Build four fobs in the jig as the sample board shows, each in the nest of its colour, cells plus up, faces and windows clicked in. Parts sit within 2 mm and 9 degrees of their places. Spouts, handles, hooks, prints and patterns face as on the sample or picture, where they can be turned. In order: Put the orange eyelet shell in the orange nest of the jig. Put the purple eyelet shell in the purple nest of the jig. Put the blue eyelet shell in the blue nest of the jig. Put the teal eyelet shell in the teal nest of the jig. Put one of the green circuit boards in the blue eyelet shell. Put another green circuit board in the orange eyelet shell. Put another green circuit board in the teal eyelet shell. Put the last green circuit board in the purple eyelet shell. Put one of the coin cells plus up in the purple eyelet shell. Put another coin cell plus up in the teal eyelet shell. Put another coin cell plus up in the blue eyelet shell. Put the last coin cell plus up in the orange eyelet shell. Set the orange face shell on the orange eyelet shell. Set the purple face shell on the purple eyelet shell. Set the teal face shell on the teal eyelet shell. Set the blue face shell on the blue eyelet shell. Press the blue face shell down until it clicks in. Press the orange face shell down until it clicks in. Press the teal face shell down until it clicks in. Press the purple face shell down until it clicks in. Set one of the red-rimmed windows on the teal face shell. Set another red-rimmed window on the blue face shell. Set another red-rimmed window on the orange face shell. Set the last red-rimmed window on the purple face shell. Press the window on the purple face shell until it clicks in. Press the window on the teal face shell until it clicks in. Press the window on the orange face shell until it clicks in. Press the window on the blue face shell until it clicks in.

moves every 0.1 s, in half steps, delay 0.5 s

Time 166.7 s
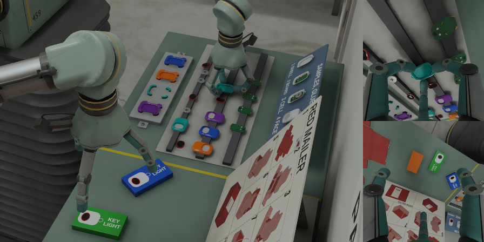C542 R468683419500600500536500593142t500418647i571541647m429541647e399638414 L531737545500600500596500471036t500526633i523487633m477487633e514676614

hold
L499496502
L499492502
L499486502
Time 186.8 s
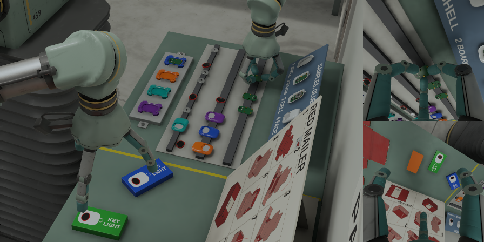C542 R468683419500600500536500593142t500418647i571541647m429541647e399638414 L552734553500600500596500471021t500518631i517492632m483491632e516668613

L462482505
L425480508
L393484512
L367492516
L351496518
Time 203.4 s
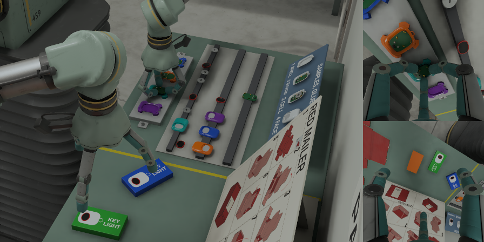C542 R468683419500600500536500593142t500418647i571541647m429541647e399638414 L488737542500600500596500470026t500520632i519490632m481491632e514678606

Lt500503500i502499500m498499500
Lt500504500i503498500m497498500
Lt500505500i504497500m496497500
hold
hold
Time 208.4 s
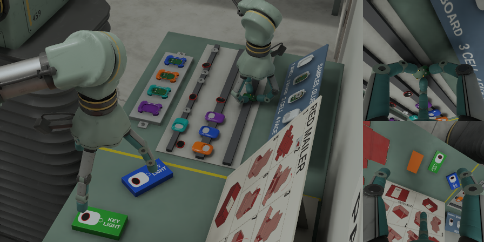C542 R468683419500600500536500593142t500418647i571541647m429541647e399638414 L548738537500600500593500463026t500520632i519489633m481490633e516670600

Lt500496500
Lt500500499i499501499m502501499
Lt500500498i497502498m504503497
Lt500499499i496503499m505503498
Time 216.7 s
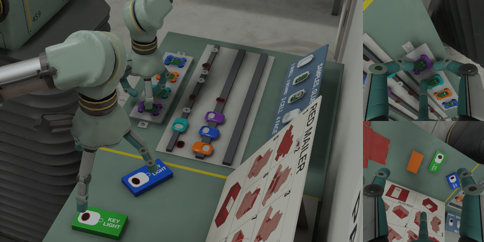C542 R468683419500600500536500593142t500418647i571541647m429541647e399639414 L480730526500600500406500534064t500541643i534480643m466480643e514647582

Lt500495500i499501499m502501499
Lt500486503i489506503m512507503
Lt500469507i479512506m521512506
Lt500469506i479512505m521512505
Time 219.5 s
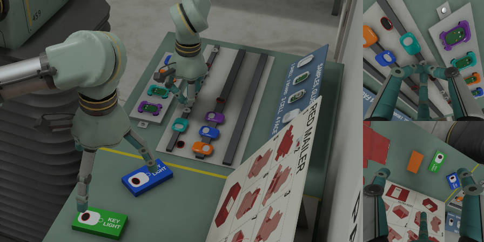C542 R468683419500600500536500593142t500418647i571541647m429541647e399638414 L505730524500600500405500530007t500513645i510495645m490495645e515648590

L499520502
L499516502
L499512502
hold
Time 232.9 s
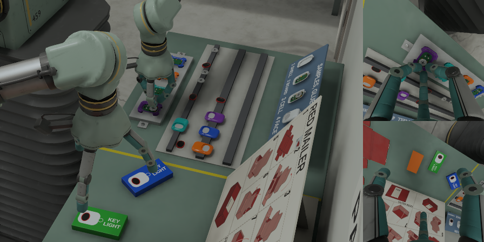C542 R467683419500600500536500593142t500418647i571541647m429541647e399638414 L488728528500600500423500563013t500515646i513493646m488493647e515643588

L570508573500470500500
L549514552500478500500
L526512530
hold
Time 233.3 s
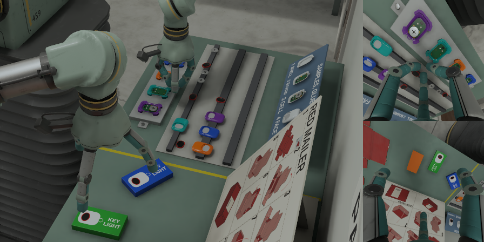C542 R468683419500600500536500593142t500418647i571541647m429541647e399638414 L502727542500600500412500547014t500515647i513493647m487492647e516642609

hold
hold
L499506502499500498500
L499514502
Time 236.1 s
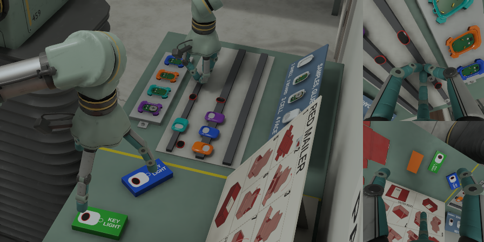C542 R468683419500600500536500593142t500418647i571541647m429541647e399638414 L515734554500600500405500530005t500510646i509495646m490494646e515647620

L499486502
L499482502
L499480502
L499482502
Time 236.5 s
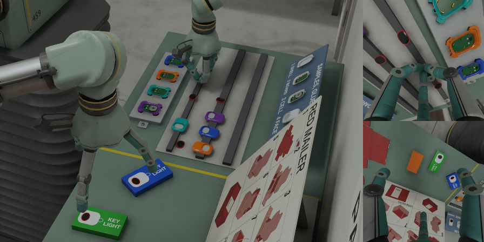C542 R468683419500600500536500593142t500418647i571541647m429541647e399638414 L515734555500600500405500530005t500510646i509495646m490494646e515647620

L498486501
hold
hold
hold
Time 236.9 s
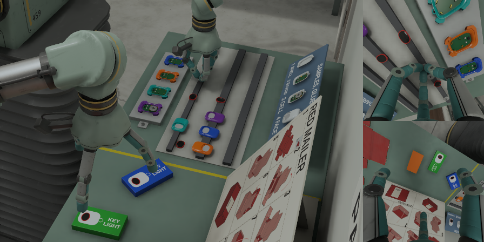C542 R468683419500600500536500593142t500418647i571541647m429541647e399638414 L515732555500600500405500530005t500510646i509495646m490494646e515646620

L486490496500492500500
L469482487500484500500
L439480471500470500500
L414486459500458500500
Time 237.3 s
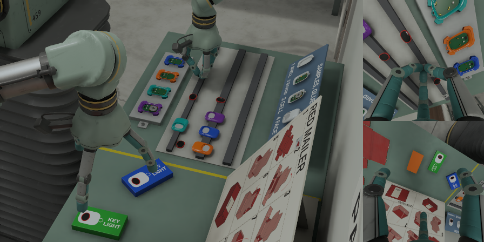C542 R468683419500600500536500593142t500418647i571541647m429541647e399638414 L515730554500600500405500530005t500510646i509495646m490494646e515645620

L397494450500450500500
L396502448500448500500
L416512457500456500500
L439520471500468500500
L467520487
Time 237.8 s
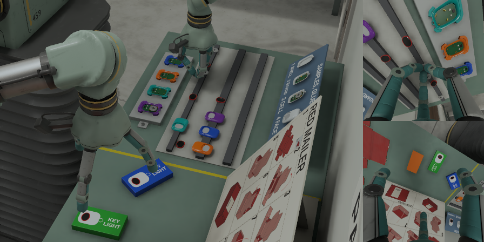C542 R468683419500600500536500593142t500418647i571541647m429541647e399638414 L509728551500600500402500518005t500510646i509495646m490494646e515644616

L484518496498492501500
L494514502
L499510502e500520500
hold
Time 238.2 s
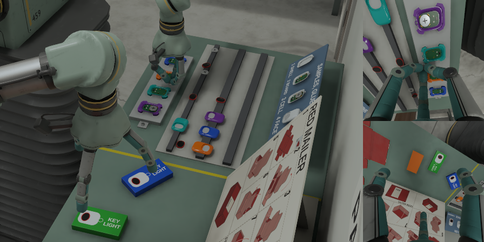C542 R468683419500600500536500593142t500418647i571541647m429541647e399638414 L492729543500600501400500490005t500510646i509495646m490494646e517648604

hold
hold
L499498502
hold
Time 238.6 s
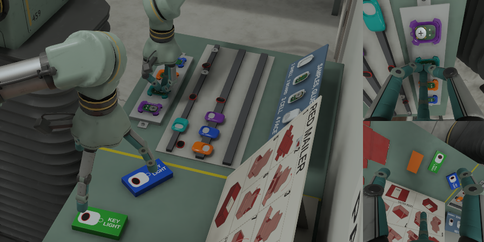C542 R468683419500600500536500593142t500418647i571541647m429541647e399638414 L489732541500600500401500485005t500510646i509495646m490494646e517652602

hold
Lt500498499i497502498m504502498
Lt500502500i501499500m500500499
Lt500504500i504498500m497499500
Lt500505501i504497501m496498501
Lm497498501
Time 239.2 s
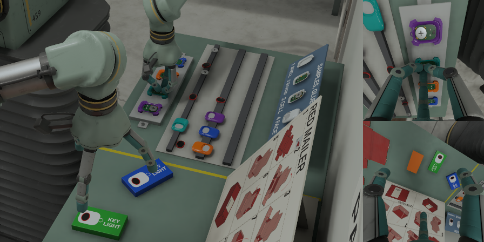C542 R468683419500600500536500593142t500418647i571541647m429541647e399638414 L490733541500600500401500485005t500510646i509495646m490494646e517653603

Lt500501500
hold
hold
L499494502
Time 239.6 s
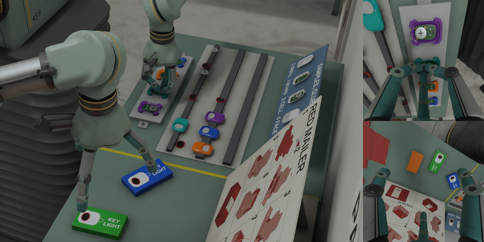C542 R468683419500600500536500593142t500418647i571541647m429541647e399638414 L490733541500600500401500485010t500514646i511494646m489494646e517653603

L499492502
L499484502
L499480502
L499482502
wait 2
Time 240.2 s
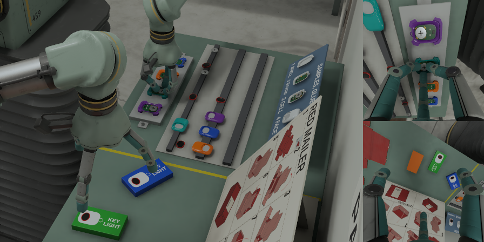C542 R468683419500600500536500593142t500418647i571541647m429541647e399638414 L490732541500600500401500485013t500514646i512493646m487492647e517652603

hold
L499504502t500496500i497502500m503502500
L499510502t500495500i496503500m504503500
L498512501i496503500
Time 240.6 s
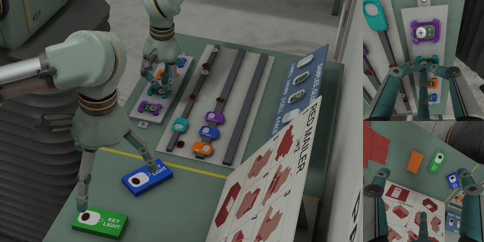C542 R468683419500600500536500593142t500418647i571541647m429541647e399638414 L490730541500600500401500485013t500514646i512493647m487492647e517650603

L500512500t500495500i495503500m504503500
L500514500t500495500i495502500m505502500
L499518502t500495500i495502500m505502500
L499522502t500496498i495503497m505503497
L497528505t500484491i480512486m519511486
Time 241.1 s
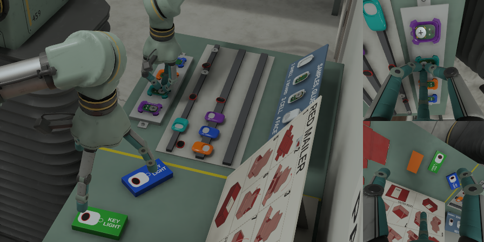C542 R468683419500600500536500593142t500418647i571541647m429541647e399638414 L490731541500600500401500485005t500510646i509495647m490495647e517652603

L497530505t500474481i468519471m532518471
L498528507502500501500t500470477i464522463m536521464
hold
hold
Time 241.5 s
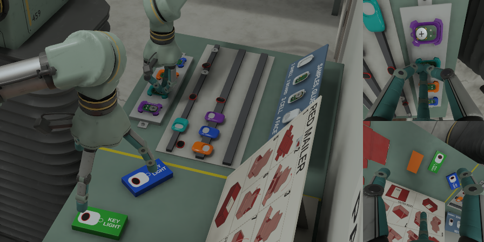C542 R467683419500600500536500593142t500418647i571541647m429541647e399638414 L490733541501600499401500485000t500507647i506496647m493496647e517653602

hold
L500508506t500472479i465521465m535521466
L500492506t500480486i473517477m527516477
L500484506t500496496i492506493m509505493
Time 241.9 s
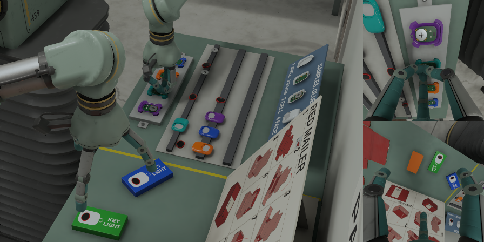C542 R467683419500600500536500593142t500418647i571541647m429541647e399638414 L490733541501600499401500485000t500505645i505496645m495496645e517653602

L498476507500498500500t500509501i507497500m494497500
L501474510500490500500t500509501i508496501m492496501
L508476519500476500500
L521482533500452500500
L534486548500428500500
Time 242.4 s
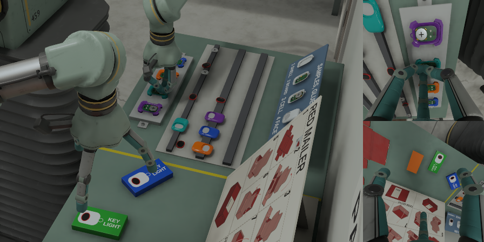C542 R468683419500600500536500593142t500418647i571541647m429541647e399638414 L490733541500600500401500485000t500505645i505496646m495496646e517652602

L541490561499410498500
L546492568499400498500
L548492569499394498500
L549494571500392500500
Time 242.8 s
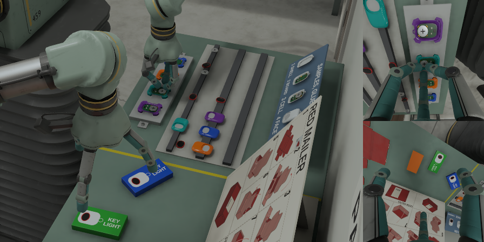C542 R468683419500600500536500593142t500418647i571541647m429541647e399638414 L491729543500600500403500477012t500514646i512493646m488493646e517650606

L548494569500392500500
L548496569500394500500
L548496569500394500500
L548498569500394500500
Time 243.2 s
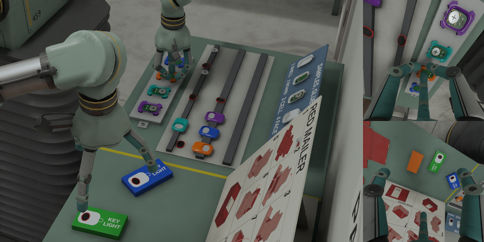C542 R468683419500600500536500593142t500418647i571541647m429541647e399638414 L498728553500600500428500430014t500515647i513493647m487493646e515653621

L547498571500392500500
L549500571501392498500
L549500571502392499500
L548502567502394499500
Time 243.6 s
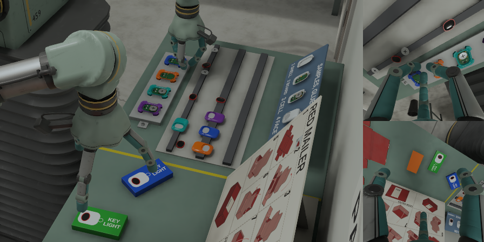C542 R468683419500600500536500593142t500418647i571541647m429541647e399638414 L507727564500600500485500401014t500515646i513493647m487493646e511656635

L545504566500400500500
L541504559499408498500
L532508549499428498500
L521510533499448498500
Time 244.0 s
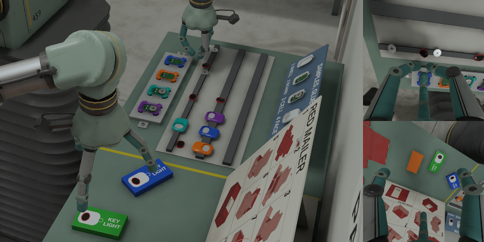C542 R468683419500600500536500593142t500418647i571541647m429541647e399638414 L516727577500600500548500412014t500515646i513493647m487493646e506659647

L510508518500472500500
L504502507
hold
hold
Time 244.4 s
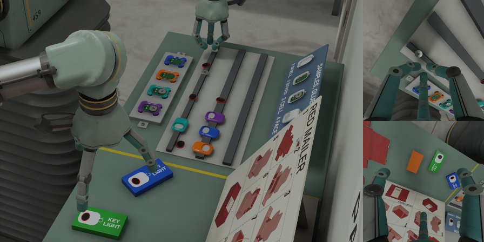C542 R468683419500600500536500593142t500418647i571541647m429541647e399638414 L524728587500600500589500454014t500515647i513493647m487493646e501662655

L498498501
L498500501
L498506501
L498514501
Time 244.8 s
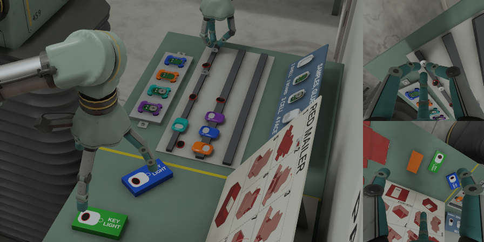C542 R468683419500600500536500593142t500418647i571541647m429541647e399638414 L526730591500600500596500471014t500515647i513493647m487493646e500663656

L498518501
L498520501
L500516500
L500512500
hold
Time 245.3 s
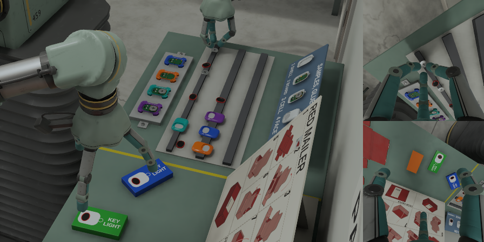C542 R468683419500600500536500593142t500418647i571541647m429541647e399638414 L526731590500600500595500470014t500515647i513493647m487493646e500663656

hold
hold
Lt500495500i496502500m504502500
hold
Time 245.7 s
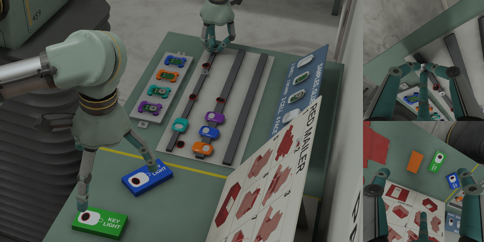C542 R468683419500600500536500593142t500418647i571541647m429541647e399638414 L526734590500600500595500470014t500515647i513493647m487493646e500665655

Lt500495500i496502500m505502500
Lt500498499i496502498m504502498
Lt500495497i493504496m507504496
L499502502t500495498
hold
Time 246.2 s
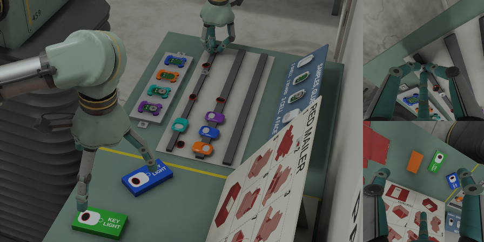C542 R468683419500600500536500593142t500418647i571541647m429541647e399638414 L526734590500600500595500470009t500512647i511494647m488494647e500665655

L497500503
hold
hold
L499498502
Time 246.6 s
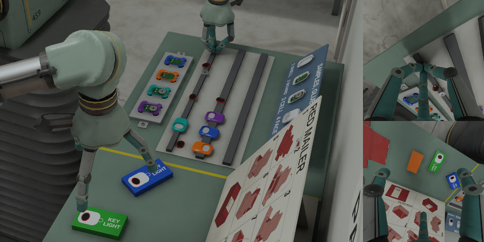C542 R468683419500600500536500593142t500418647i571541647m429541647e399638414 L526734590500600500595500470005t500510646i509495646m491495646e500665655

hold
L499496502
L498494501
L498490501
L498484501
L498480501
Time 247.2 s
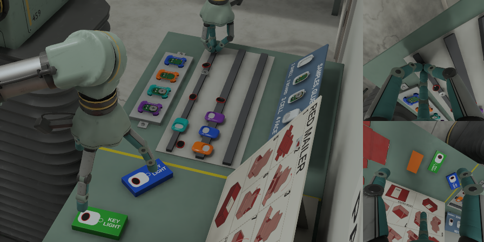C542 R468683419500600500536500593142t500418647i571541647m429541647e399638414 L526734590500600500595500470005t500509646i510495646m490495646e500665655

L498480501
L498484501
hold
L498494501
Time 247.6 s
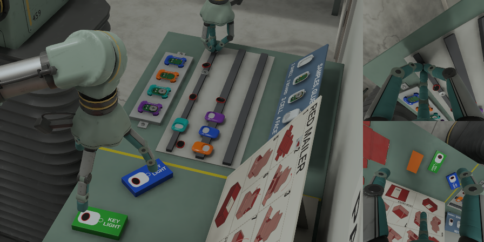C542 R468683419500600500536500593142t500418647i571541647m429541647e399638414 L526733590500600500595500470005t500509647i510495646m490495646e500664656

hold
hold
hold
L484488495
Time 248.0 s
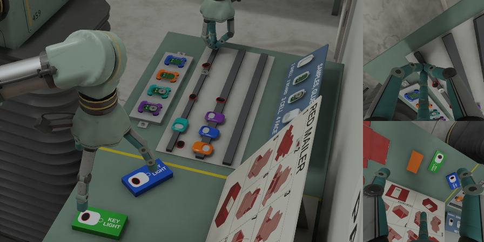C542 R468683419500600500536500593142t500418647i571541647m429541647e399638414 L526731590500600500595500470005t500509647i510495646m490495646e500663656

L466480483
L437480465
L411486450
L394494440
L392502441
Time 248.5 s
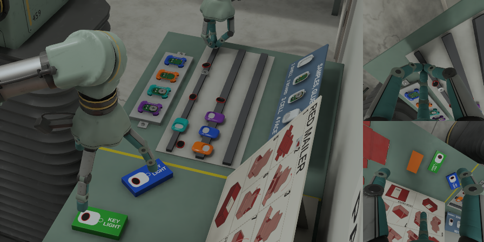C542 R468683419500600500536500593142t500418647i571541647m429541647e399638414 L526730590500600500595500470005t500509647i510495646m490495646e500663656

L410512452
L436520467
L463522482500500500500
L483518493
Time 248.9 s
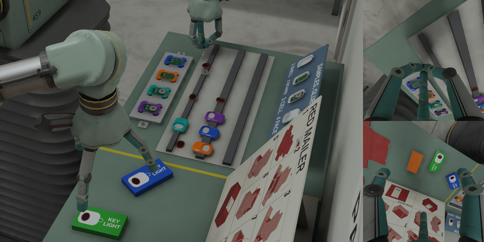C542 R468683419500600500536500593142t500418647i571541647m429541647e399638414 L512727583500600500595500470005t500509647i510495646m490495646e503663652

L494514500
L499510502
hold
hold
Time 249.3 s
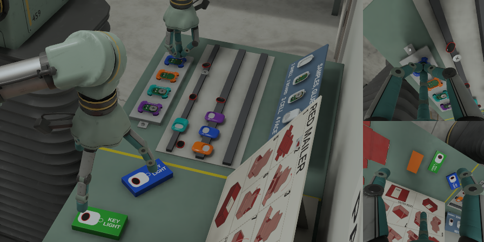C542 R468683419500600500536500593142t500418647i571541647m429541647e399638414 L500731576500600500595500470005t500509647i510495646m490495646e506667645

hold
L498498501
Lm507503497
Lt500498498i496502498m504502498
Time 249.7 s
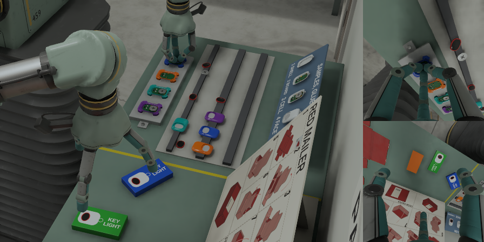C542 R468683419500600500536500593142t500418647i571541647m429541647e399638414 L499733575500600500595500470005t500509647i510495646m490495646e506669645

Lt500502499i500500499m500500499
Lt500505500i503498500m497498500
Lt500505501
hold
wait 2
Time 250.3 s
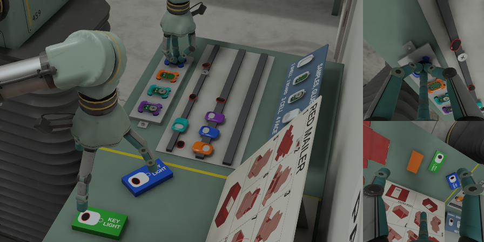C542 R468683419500600500536500593142t500418647i571541647m429541647e399638414 L499733575500600500595500470005t500510646i510495646m490495646e506669645

hold
L499494502
L499492502
L499484502
L498480501
L498482501
hold
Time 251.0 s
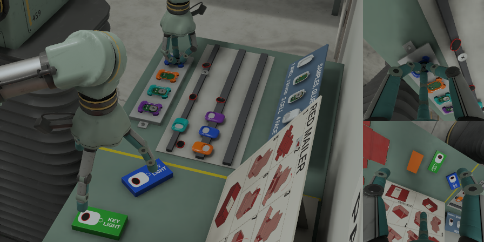C542 R468683419500600500536500593142t500418647i571541647m429541647e399638414 L499733575500600500595500470013t500515647i513493646m487493646e506669645

hold
hold
L501504502t500495500i497501500m503502500
L501510502i496502500m504502500
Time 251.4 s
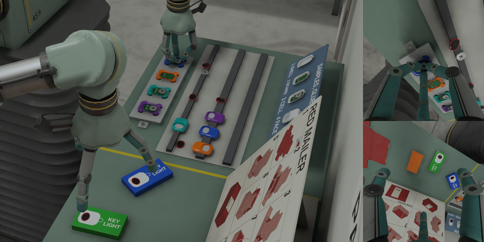C542 R468683419500600500536500593142t500418647i571541647m429541647e399638414 L499731575500600500595500470013t500515647i513493646m487493646e506667645

L499512502t500494500m504502500
L498512501t500494500i496502500m504502500
L498514501t500494500i496502500m504502500
L498518501i496502500m504502500
L499522502i496503500m505503500
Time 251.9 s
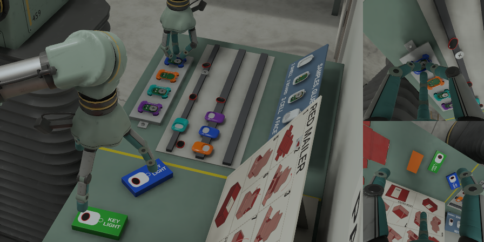C542 R468683419500600500536500593142t500418647i571541647m429541647e399638414 L499730575500600500595500470010t500512647i511493646m488494647e506668645

L497528503t500487493i485510490m515510490e499512498
L497530505t500476484i472517476m528517476e499510498
Lt500468475i464522462m536522462
L498528507i465522463m535522463
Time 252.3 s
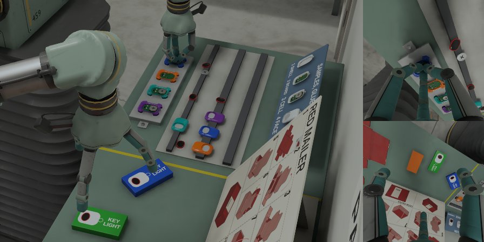C542 R468683419500600500536500593142t500418647i571541647m429541647e399638414 L499733575500600500595500470000t500506647i508495647m492495647e506669645

Li465522464m535522464
Lt500470477
L496524507t500471477i466521465m534522465
L496510507t500479485i474517476m526517476
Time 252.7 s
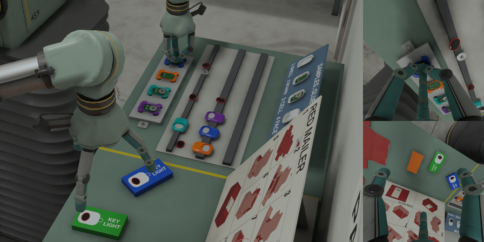C542 R467683419500600500536500593142t500418647i571541647m429541647e399638414 L499733575501600499595498470000t500504646i505496646m495495646e506668645

L496494507t500497496i492506493m508507493
L495484506t500510500i506498500m493498500
L501476502t500511501i507497501m492497501
L512470492t500508501
L532470480
L567476459
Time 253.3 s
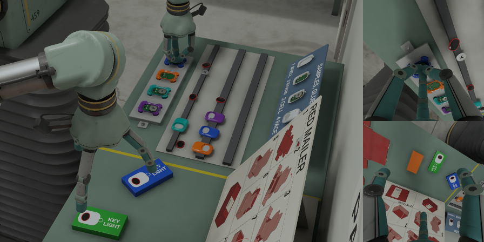C542 R468683419500600500536500593142t500418647i571541647m429541647e399638414 L500733575501600500595499470000t500504646i505496646m495495646e506668645

L591486443i501499500
L590500445
L567512459
L536512481
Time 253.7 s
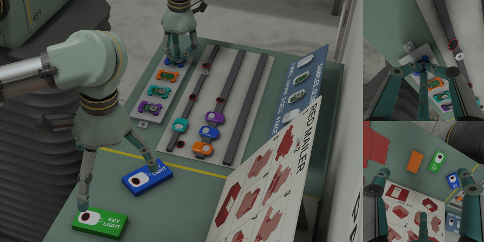C542 R468683419500600500536500593142t500418647i571541647m429541647e399638414 L501730575500600500595500470012t500515647i512493646m488493646e507666644

L515506493
hold
hold
hold
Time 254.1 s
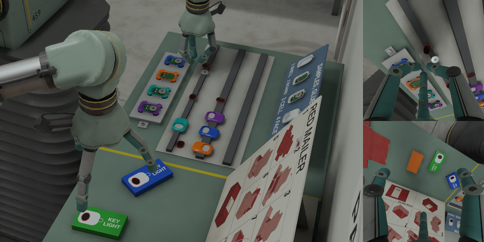C542 R468683419500600500536500593142t500418647i571541647m429541647e399638414 L515728566500600500595501470014t500515647i513493646m487493647e511665635

L498506501
L498514501
L496520501
L499518502
